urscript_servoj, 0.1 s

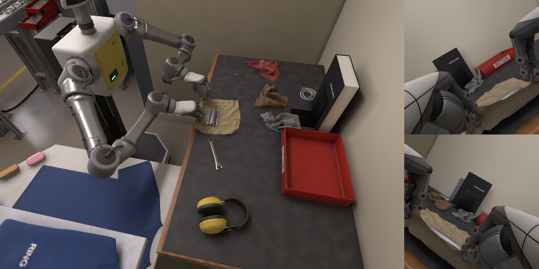R joints 49 60 -74 135 -6 -70 95, 589 -125 985, 46 19 -87, 86 13 48, 0, tips 17 43 135, 26 53 135, 6 53 136, -11 52 132. L joints 51 39 -73 130 -7 -87 89, 585 20 984, 47 -17 -87, -87 10 -49, 0, tips 17 -43 135, 25 -55 136, 6 -53 136, -11 -51 132. Torso joints 718. Base. Camera 775 -879 1820, -14 61 -78, 98 22 -1
servoj([0.8613, 1.0494, -1.2907, 2.3580, -0.0998, -1.2142, 1.6499]) # right
rq_move(255) # right
set_thumb([0.017, 0.043, 0.135]) # right
set_index([0.026, 0.053, 0.135]) # right
set_middle([0.006, 0.053, 0.136]) # right
set_ring([-0.011, 0.052, 0.132]) # right
servoj([0.8925, 0.6729, -1.2716, 2.2674, -0.1222, -1.5213, 1.5525]) # left
rq_move(255) # left
set_thumb([0.017, -0.043, 0.135]) # left
set_index([0.025, -0.055, 0.136]) # left
set_middle([0.006, -0.053, 0.136]) # left
set_ring([-0.011, -0.051, 0.132]) # left
set_torso([0.718])
set_base([0.000, 0.000, 0.0000])

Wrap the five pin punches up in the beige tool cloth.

servoj([0.9220, 1.0594, -1.2825, 2.3501, 0.0411, -1.2106, 1.6256]) # right
set_thumb([0.020, 0.067, 0.125]) # right
set_index([0.021, 0.040, 0.130]) # right
set_middle([0.005, 0.045, 0.132]) # right
servoj([0.9269, 0.6789, -1.2271, 2.2594, 0.0112, -1.5207, 1.5385]) # left
set_thumb([0.020, -0.066, 0.126]) # left
set_index([0.022, -0.041, 0.130]) # left
set_middle([0.006, -0.045, 0.132]) # left
set_ring([-0.011, -0.051, 0.131]) # left
set_base([0.000, 0.000, -0.0001])
